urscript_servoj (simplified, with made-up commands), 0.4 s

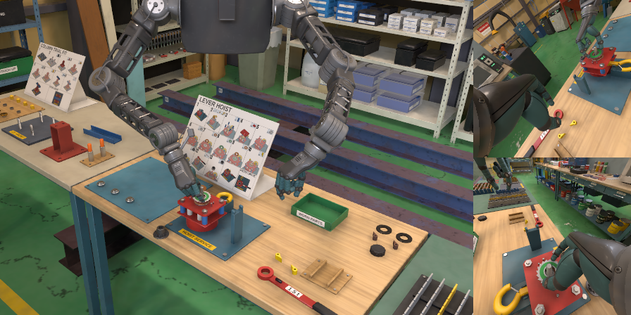R joints 27 38 -55 92 47 -42 46, 508 -93 122, -20 47 -86, 98 12 -16, 27, tips 14 19 125, 15 76 125, 6 45 62, -10 43 55. L joints 62 25 -68 48 98 -60 -63, 667 165 215, -1 0 -100, -32 95 1, 17, tips 15 -25 125, 15 -70 125, 6 -43 74, -10 -40 66. Torso joints 608. Base. Camera 1833 -68 947, -88 6 -46, 6 100 2
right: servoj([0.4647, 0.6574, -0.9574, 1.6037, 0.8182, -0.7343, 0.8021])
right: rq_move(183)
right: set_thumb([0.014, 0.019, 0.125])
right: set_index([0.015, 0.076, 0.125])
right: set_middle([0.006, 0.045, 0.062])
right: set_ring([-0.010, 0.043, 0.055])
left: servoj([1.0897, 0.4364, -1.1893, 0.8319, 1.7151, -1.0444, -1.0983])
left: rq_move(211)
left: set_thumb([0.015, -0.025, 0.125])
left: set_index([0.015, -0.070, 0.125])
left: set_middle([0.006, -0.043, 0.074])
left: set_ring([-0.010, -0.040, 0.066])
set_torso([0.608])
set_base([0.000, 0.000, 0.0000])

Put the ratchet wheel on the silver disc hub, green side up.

right: servoj([0.4607, 0.6507, -0.9603, 1.5890, 0.8174, -0.7221, 0.7950])
right: rq_move(223)
right: set_thumb([0.016, 0.038, 0.120])
right: set_index([0.017, 0.057, 0.121])
right: set_middle([0.006, 0.045, 0.063])
right: set_ring([-0.010, 0.042, 0.056])
left: servoj([1.0895, 0.4371, -1.1893, 0.8328, 1.7150, -1.0444, -1.0982])
left: set_index([0.015, -0.069, 0.125])
left: set_middle([0.006, -0.044, 0.074])
set_base([0.000, 0.000, 0.0003])
